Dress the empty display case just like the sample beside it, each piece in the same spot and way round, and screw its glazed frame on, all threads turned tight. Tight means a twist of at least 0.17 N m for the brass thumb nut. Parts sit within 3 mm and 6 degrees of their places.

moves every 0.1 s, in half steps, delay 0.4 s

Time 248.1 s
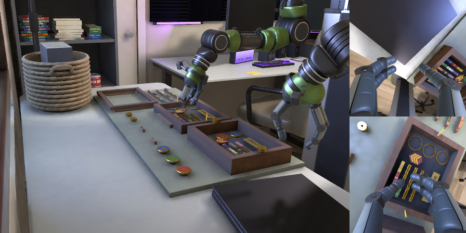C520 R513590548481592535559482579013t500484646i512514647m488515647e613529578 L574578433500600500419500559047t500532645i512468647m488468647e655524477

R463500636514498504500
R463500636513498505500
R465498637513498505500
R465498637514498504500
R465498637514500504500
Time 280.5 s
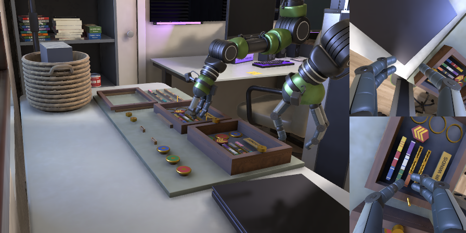C520 R522597535484595528561487578013t500484646i512514646m488514647e613529581 L574578433500600500419500559047t500532645i512468647m488468647e655524477

R444490624514496504500
R442496628514496504500
R442498628513498505500
R442498628513498505500
R442498628513498505500
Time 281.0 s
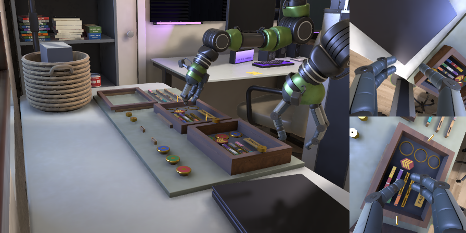C520 R515590552481591537560481577013t500484646i512514646m488514647e615529579 L574578433500600500419500559047t500532645i512468647m488468647e655524477

R442498630514498504500
R444500630514498504500
R442498630514498504500
R442498628511498505500
R442498628511498505500
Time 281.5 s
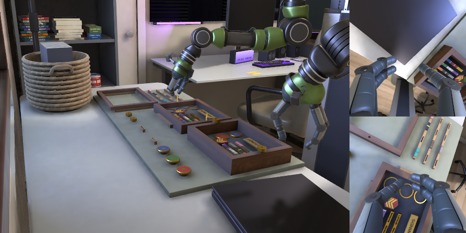C520 R502589579478587544559476577013t500484646i512514646m488514647e612530573 L574578433500600500419500559047t500532645i512468647m488468647e655524477

R445502627514498504500
R449516617514498504500
R455532603516498504500
R468544578513498505500
R478550554511498505500
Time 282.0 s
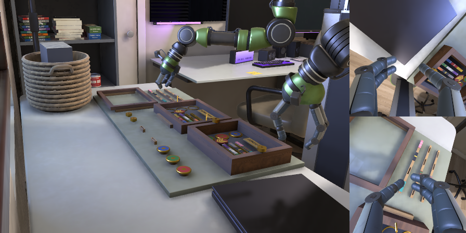C520 R489590606475582551559471576013t500484646i512514646m488514647e599531572 L573578433500600500419500559047t500532645i512468647m488468647e655524477

R490544530507498503500
R496534514
R500520504504500502500
hold
hold
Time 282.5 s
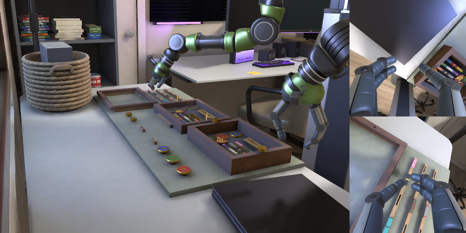C520 R481599625472576558558465573013t500484646i512514646m488514647e585529577 L573578433500600500419500559047t500532645i512468647m488468647e655524477

hold
hold
hold
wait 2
R503508499
R504520500498500499500
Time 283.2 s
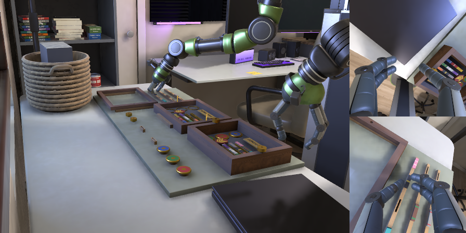C520 R480601626472575559559465573013t500484646i512514646m488514647e585529577 L573578433500600500419500559047t500532645i512468647m488468647e655524477

R503524499
R503520499
R503512499
hold
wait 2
Rt500505500i500496500m500494500
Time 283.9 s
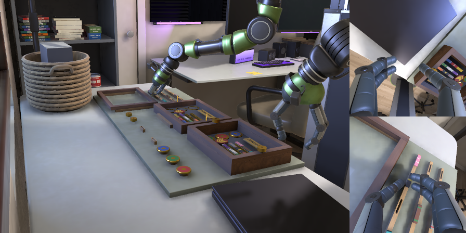C520 R481605626472576559558465573013t500484646i512514646m488514647e583529577 L573578433500600500419500559047t500532645i512468647m488468647e655524477

hold
R502498501t500505500i500496500m500494499
Rt500505500i500495500m500499499
Rt500501500
Ri500495500
Rt500502499i500500499m500498499
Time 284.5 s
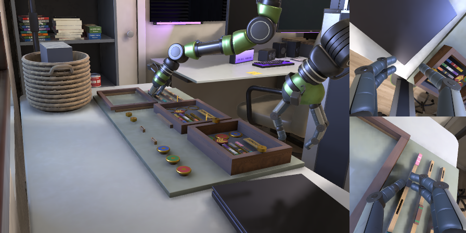C520 R481606626472576559558465573006t500488646i512511646m488511647e583529577 L573578433500600500419500559047t500532645i512468647m488468647e655524477

Rt500506498i500499499m500496499
Ri500499499m500495498
hold
Ri500498499
hold
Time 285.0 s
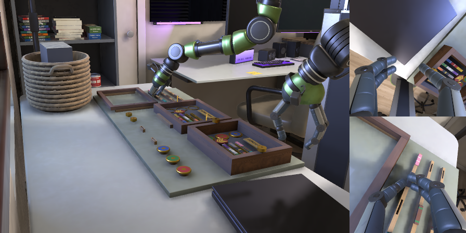C520 R480606626472576559558465573003t500489646i512507646m488512647e583529577 L573578433500600500419500559047t500532645i512468647m488468647e655524477

hold
R503484499i500499500
R505466493498500499500
R511440483492502499500
R518420466488502497500t500503499
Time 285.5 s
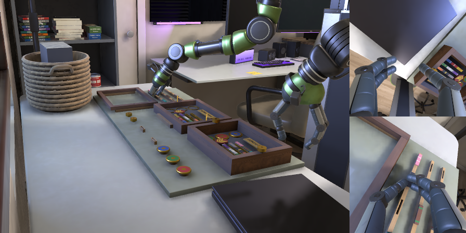C520 R480606626472576559558465573000t500491645i512506645m488512647e583529577 L573578433500600500419500559047t500532645i512468647m488468647e655524477

R532420438484502496500t500502499i500501500
R543434412483502495500
R555460389483504495500
R560478378484504496500t500503499
R561492374484502496500i500499500
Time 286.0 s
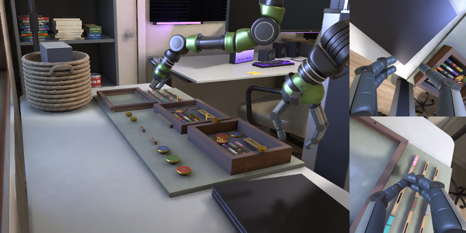C520 R482596622473579556559468574000t500492645i512506645m488512647e587530576 L573578433500600500419500559047t500532645i512468647m488468647e655524477

R562496372484502496500
R562498372484502496500
R562498372486502496500
R562498372484502496500
R562498372484502496500
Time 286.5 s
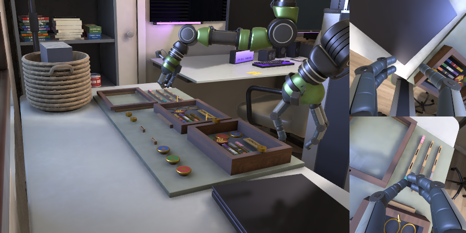C520 R495589595477586545559475577000t500491645i512506645m488512647e603530571 L574578433500600500419500559047t500532645i512468647m488468647e655524477

R562498372484502496500
R560500371484502496500
R560506378484502496500
R554516386483502495500
R544530410483502495500
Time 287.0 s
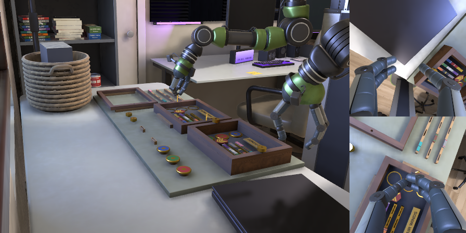C520 R507589567481591537560481578000t500491645i512506645m488512647e614529574 L574578433500600500419500559047t500532645i512468647m488468647e655524477

R531540435484502496500
R518540462
R510534482
R505520493496500498500t500502499i500501500
R503510499
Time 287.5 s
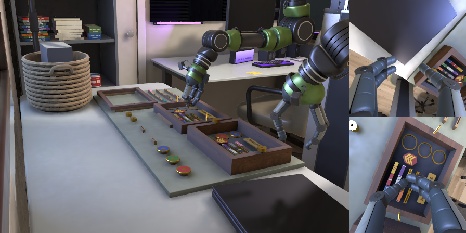C520 R517592546484595528560487579000t500491645i512506645m488512647e616529579 L574578433500600500419500559047t500532645i512468647m488468647e655524477

hold
hold
hold
hold
hold
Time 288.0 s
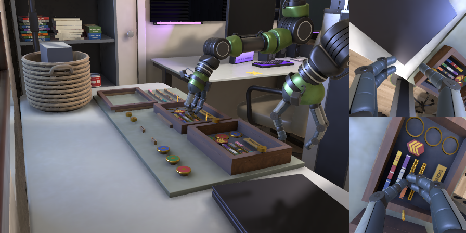C520 R519598542485596524561489579001t500491645i512506645m488512647e615529579 L574578433500600500419500559047t500532645i512468647m488468647e655524477

hold
R502504501501498503500
R502508501501496503500
R504512502
R502510501
R502506501
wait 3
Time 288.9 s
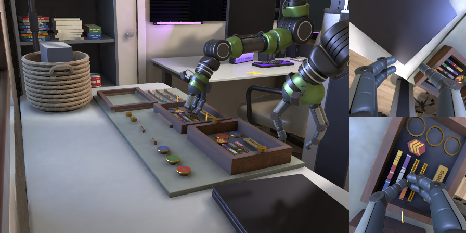C520 R519599542484596525559489580001t500491645i512507645m488512647e615529579 L574578433500600500419500559047t500532645i512468647m488468647e655524477

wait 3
Rt500501499m500498499
R504498502t500499500m500499500
Rt500498500i500502500m500502500
Rt500497500i500503500m500503500
R504496502t500496500i500505500m500504500
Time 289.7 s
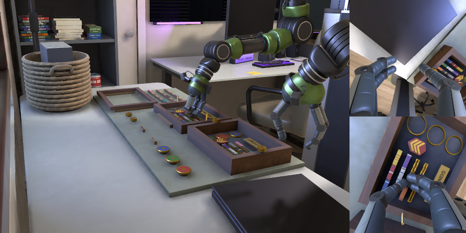C520 R519600542484596525559489580001t500491645i512507645m488512647e615529579 L574578433500600500419500559047t500532645i512468647m488468647e655524477

Rt500496500
R501498503i500504501m500501500
Rt500498500i500503501m500499500
Ri500503501
hold
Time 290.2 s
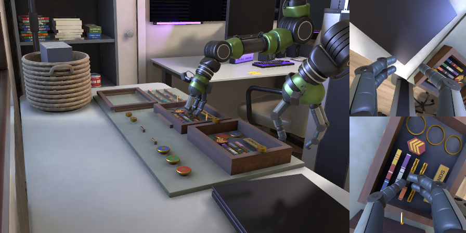C520 R519600543484596525559489580010t500486645i512511645m488515647e616529579 L574578433500600500419500559047t500532645i512468647m488468647e655524477

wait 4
R502486501
R502470505502500501500
R499452523509500504500
R496444546516498504500
R488452580519498506500
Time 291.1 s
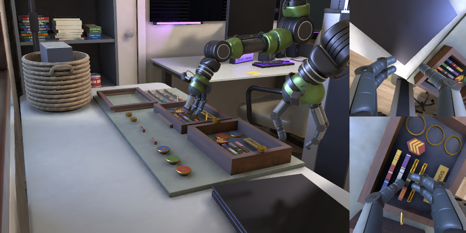C520 R519600543484596525559489580013t500485645i512514646m488515647e616529579 L574578433500600500419500559047t500532645i512468647m488468647e655524477

R482466610519498506500
R478482630519498506500
R477490638517498505500
R478498640517498505500
R479500643517498505500
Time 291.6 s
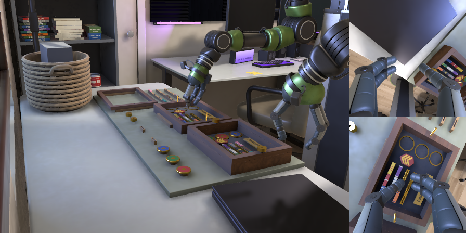C520 R517590554481592533559484579013t500485645i512514646m488515647e619528579 L574578433500600500419500559047t500532645i512468647m488468647e655524477

R479500643517498505500
R478500642517498505500
R478500642519498506500
R478502642519500506500
R480516632520500504500
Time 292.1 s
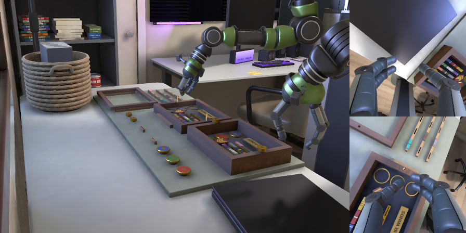C520 R513589581477588543558477578013t500485645i512514646m488515647e622528573 L574578433500600500419500559047t500532645i512468647m488468647e655524477

R481532618518498503500
R486546590517498505500
R491552563514498504500
R496548535509500504500
R499538517506500502500
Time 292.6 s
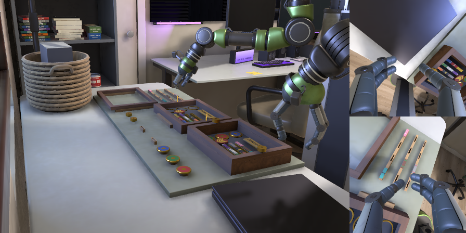C520 R507592612474580554558469575013t500485645i512514646m488515647e613529567 L574578433500600500419500559047t500532645i512468647m488468647e655524477

R502522505
hold
R502502501
hold
hold
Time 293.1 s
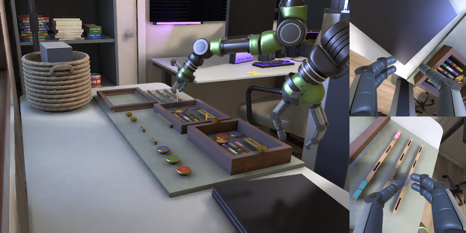C520 R506601621472576559558465573013t500485645i512514646m488515647e608530567 L574578433500600500419500559047t500532645i512468647m488468647e655524477

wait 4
R502510501
R502520501
R502524501
R502520501
R502514501
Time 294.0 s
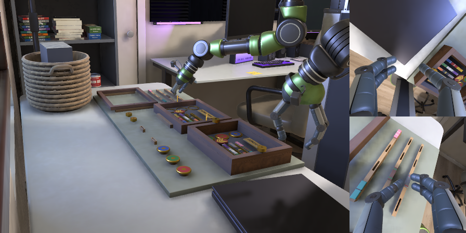C520 R506601621471575559559465573013t500485645i512514646m488515647e608530568 L574578433500600500419500559047t500532645i512468647m488468647e655524477

R502506501
hold
hold
Rt500504500i500497500m500495500
Rt500505500i500496500m500494500
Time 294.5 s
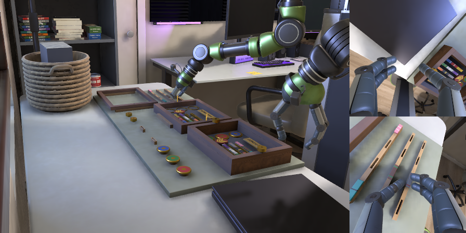C520 R505606621471575559559465573013t500485645i512514646m488515647e607530568 L573578433500600500419500559047t500532645i512468647m488468647e655524477

Rt500505500i500496500
Rt500505500i500496500m500499499
Rt500505500i500496500
Rt500499500i500495500
Ri500495500
Rt500504499i500500499m500497499
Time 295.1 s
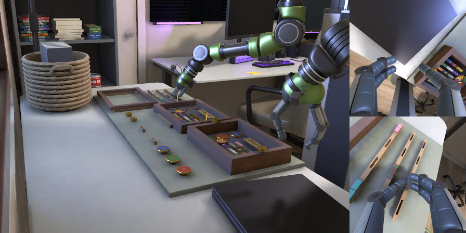C520 R506606621471575559559465573006t500489645i512511646m488511648e607530568 L574578433500600500419500559047t500532645i512468647m488468647e655524477

Rt500507498i500499499m500496499
Rt500506498i500500499
hold
Rt500503499
Rm500495498
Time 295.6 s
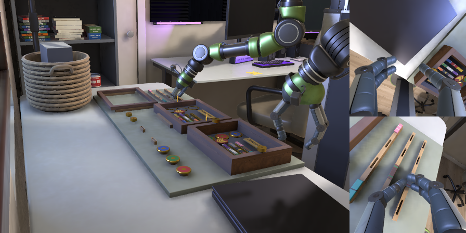C520 R506606621471575559559465573002t500490646i512506646m488512647e607530568 L574578433500600500419500559047t500532645i512468647m488468647e655524477

hold
hold
R503486499498502499500
R502470494
R504446484494502498500
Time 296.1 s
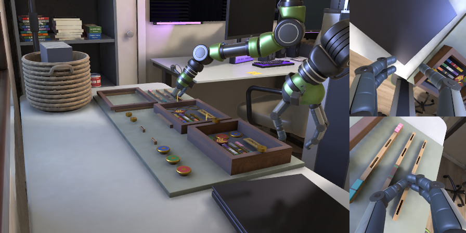C520 R506606621471575559559465573000t500492645i512506646m488512647e607530568 L574578433500600500419500559047t500532645i512468647m488468647e655524477

R505428472491502496500
R508422445484502496500
R512430418481502494500
R516452394481502494500
R518474380481502494500
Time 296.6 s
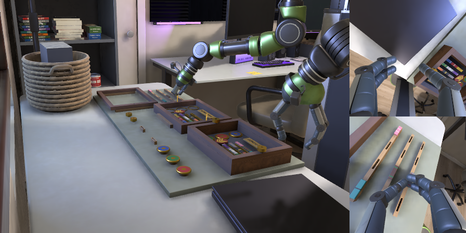C520 R506602620473576558559465573000t500492646i512506646m488512647e608530568 L573578433500600500419500559047t500532645i512468647m488468647e655524477

R521490372483502495500
R519496371482504497500m500495498
R520498370482504497500m500494498
R518498369480502496500
R520498370481502494500
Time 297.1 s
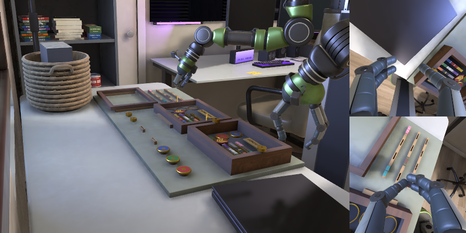C520 R508590600477585548559473576000t500492646i512506646m488512647e616529568 L574578433500600500419500559047t500532645i512468647m488468647e655524477

R519500371481502494500
R518510380481502494500
R518522390480502496500
R514532415482502497500
R509538441484502496500
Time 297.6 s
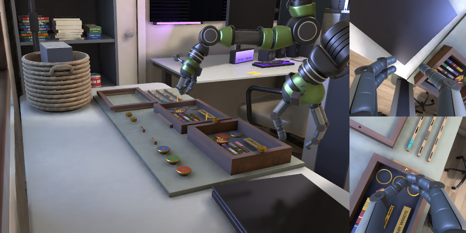C520 R512589572481591537560481578000t500492646i512506646m488512647e619528574 L574578433500600500419500559047t500532645i512468647m488468647e655524477

R505536467
R504530484m500495498
R504520495
hold
hold
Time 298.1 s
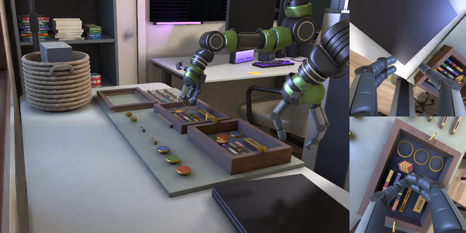C520 R515594553484595527560487579000t500492646i512506646m488512647e616529577 L574578433500600500419500559047t500532645i512468647m488468647e655524477

hold
hold
hold
hold
hold
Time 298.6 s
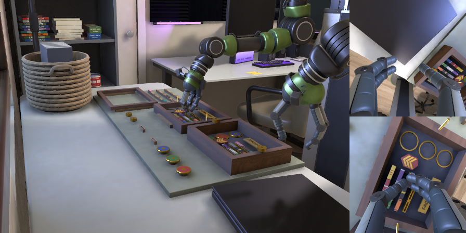C520 R515598551485596525561489579000t500492646i512506646m488512647e615529577 L574578433500600500419500559047t500532645i512468647m488468647e655524477

R501502503499498502500
R501506503498496504500
R501510503
R500510500
R500506500
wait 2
R502500501
hold
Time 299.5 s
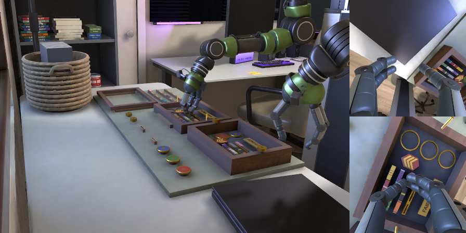C520 R515600551483595524559490580000t500492646i512506646m488512647e616529577 L574578433500600500419500559047t500532645i512468647m488468647e655524477

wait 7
R504498502t500501500m500497499
Rt500499500m500499500
Rt500499500i500502500m500502500
R504496502t500497500i500503500m500503500
Rt500496500i500505500m500504500
Rt500494500i500505501m500504500
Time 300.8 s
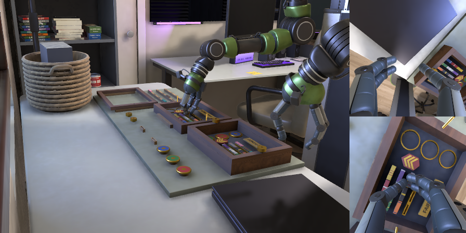C520 R515600551483595524559490580001t500491646i512506646m488512647e616529577 L574578433500600500419500559047t500532645i512468647m488468647e655524477

Ri500505501m500501500
Ri500504501m500499500
hold
hold
hold
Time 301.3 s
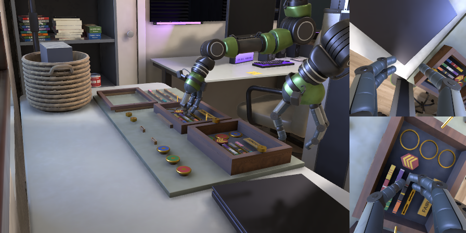C520 R515600551483595524559490580011t500486646i512511646m488516647e616529577 L574578433500600500419500559047t500532645i512468647m488468647e655524477

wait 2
R501486503
R498472506502500501500
R492454520508498501500
R483444541516498504500
R468450571521498507500
R456464596526498506500
R448482615527498507500
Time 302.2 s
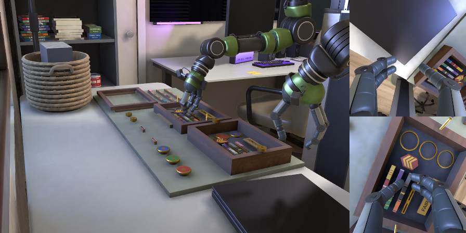C520 R515598551483595525559490580013t500484646i512514646m488515647e617529577 L574578433500600500419500559047t500532645i512468647m488468647e655524477

R442492623527498507500
R442498628527498507500
R441502627527498507500
R446516618527498507500
R452532604526496506500
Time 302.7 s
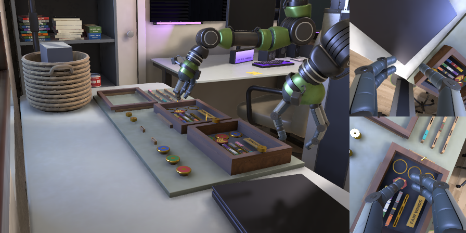C520 R507590569478589539559480578013t500484646i512514647m488515647e614529573 L574578433500600500419500559047t500532645i512468647m488468647e655524477

R465546579521498507500
R478554554516498504500
R490548530
R496536516506498502500
R500520506
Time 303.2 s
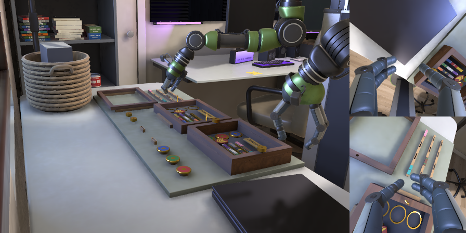C520 R495593594474580555558468575013t500484646i512514647m488515647e604530571 L574578433500600500419500559047t500532645i512468647m488468647e655524477

hold
hold
hold
hold
hold
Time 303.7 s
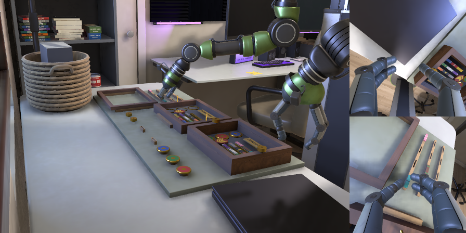C520 R492601599472576559558465573013t500484646i512514647m488515647e602530571 L573578433500600500419500559047t500532645i512468647m488468647e655524477

hold
R503510499500502500500
R503520499
R503524499
R502522501
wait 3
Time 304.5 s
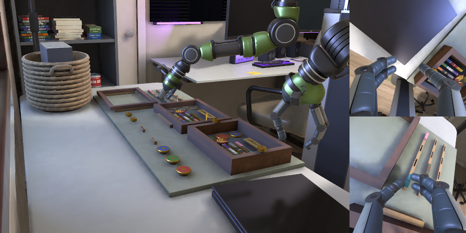C520 R492603599472576559559465573013t500484646i512514647m488515647e601531571 L574578433500600500419500559047t500532645i512468647m488468647e655524477

hold
Rt500506499i500495500m500494499
hold
Rt500506500i500495500m500494500
Rt500505500i500495500m500498500
Rt500499500i500495500m500501500
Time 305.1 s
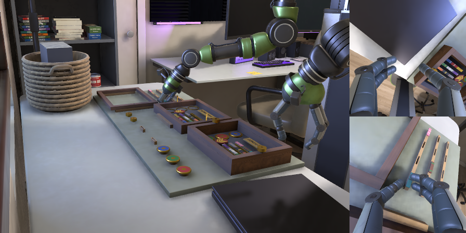C520 R492606599472576559559465573013t500484646i512514647m488515647e600531571 L574578433500600500419500559047t500532645i512468647m488468647e655524477

Rt500502499i500499500m500497499
Rt500505498i500498499m500494498
Rt500504498i500500499m500495498
Rt500504499
hold
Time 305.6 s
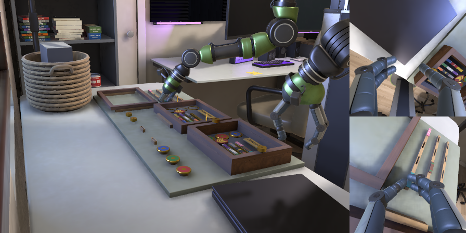C520 R492606599472576559559465573003t500489646i512507647m488512647e600531571 L574578433500600500419500559047t500532645i512468647m488468647e655524477

Rt500503499m500495499
Ri500499500
hold
hold
R503486499
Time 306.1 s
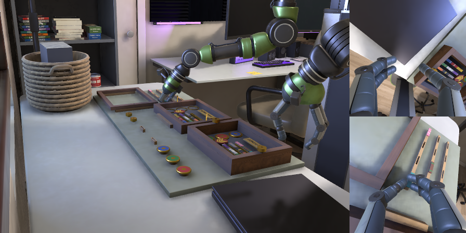C520 R492606599472576559559465573001t500491645i512507646m488511647e600531571 L574578433500600500419500559047t500532645i512468647m488468647e655524477

R504470495498500499500
R509446484494502498500m500495498
R518428473488502497500
R532424448484504496500
R545430428481504494500m500494498
R556452406481504494500i500499499
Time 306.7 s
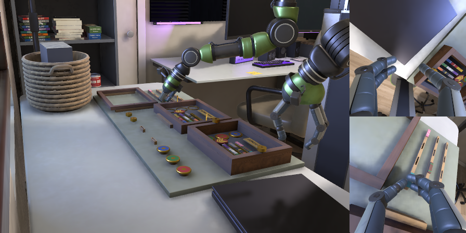C520 R493603599472576559559465573001t500491645i512506646m488511648e602530571 L573578433500600500419500559047t500532645i512468647m488468647e655524477

R562474394481502494500
R567490387483502495500t500503499
R567496385483502495500
R567498385483504495500
R567498385481504494500
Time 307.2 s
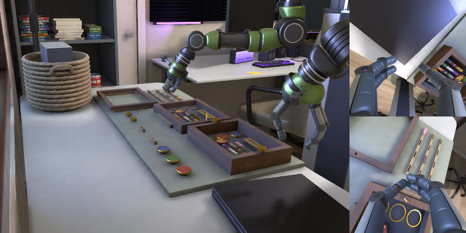C520 R500590585477583550559472575000t500491645i512505646m488511647e611530572 L574578433500600500419500559047t500532645i512468647m488468647e655524477

R567500385481502494500
R567502387481502494500
R562510392481502494500
R556522402481502494500
R544534425483502495500
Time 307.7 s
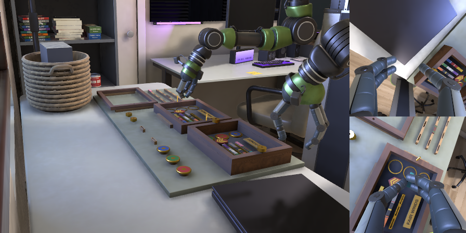C520 R513589563480589541560478577000t500491645i512505645m488511647e618529577 L574578433500600500419500559047t500532645i512468647m488468647e655524477

R532540448484502496500
R519538471
R511532485
hold
R503508499
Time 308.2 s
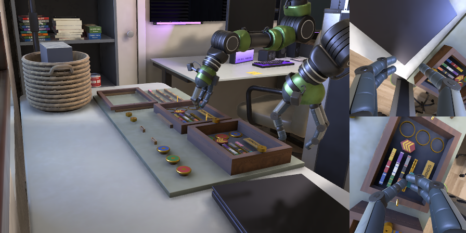C520 R525592541484594529561486578000t500491645i512505645m488511647e618528583 L574578433500600500419500559047t500532645i512468647m488468647e655524477

hold
hold
hold
hold
hold
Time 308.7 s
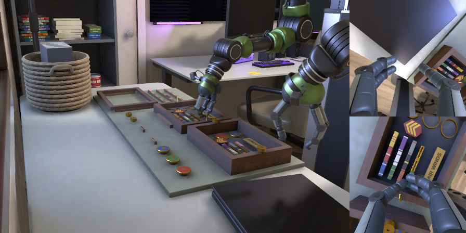C520 R528598536486596525561488578000t500491645i512505645m488511647e617528584 L574578433500600500419500559047t500532645i512468647m488468647e655524477

hold
R502504501
R504508502501502503500
R503510503m500493497
R503510503
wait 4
